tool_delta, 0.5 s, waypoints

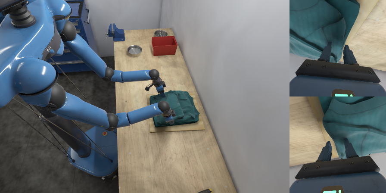R 213 1019 536, 36 93 12, -16 -7 98, 42. L 168 1011 760, 38 92 -1, -15 7 99, 40. Base. Camera 1991, 2 81 58, 100 -3 0

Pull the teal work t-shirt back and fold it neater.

R501500502500500500491 L501500503500500500493 B500500500
